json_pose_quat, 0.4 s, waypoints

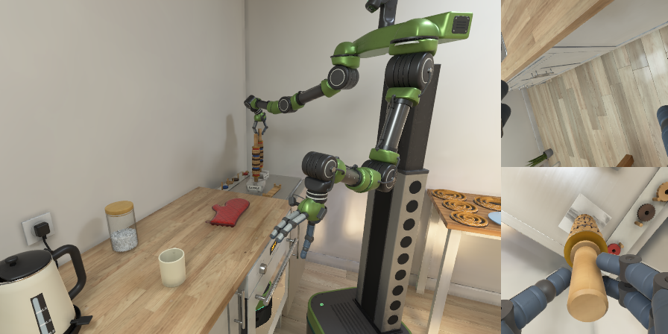R 379 -818 1206, 1 0 -100, 100 7 1, 20, tips 0 -19 144, 12 19 146, -12 18 146. L 583 462 1095, 61 29 -74, -66 -32 -68, 126, tips 0 75 145, 12 -74 147, -12 -74 147. Base. Camera 816 1083 1513, -18 -94 -28, -98 19 -1
{"right": {"position": [0.379, -0.818, 1.206], "rotation": [0.004, 0.683, 0.730, 0.001], "gripper": 0.020, "thumb": [0.000, -0.019, 0.144], "index": [0.012, 0.019, 0.146], "middle": [-0.012, 0.018, 0.146]}, "left": {"position": [0.583, 0.462, 1.095], "rotation": [0.307, -0.789, 0.495, -0.193], "gripper": 0.126, "thumb": [0.000, 0.075, 0.145], "index": [0.012, -0.074, 0.147], "middle": [-0.012, -0.074, 0.147]}, "base": [0.000, 0.000, 0.000]}

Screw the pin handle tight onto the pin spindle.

{"right": {"position": [0.378, -0.817, 1.208], "rotation": [0.000, 0.687, 0.726, 0.000], "gripper": 0.022, "index": [0.012, 0.020, 0.146]}, "left": {"position": [0.583, 0.463, 1.096], "rotation": [0.307, -0.790, 0.495, -0.194]}}
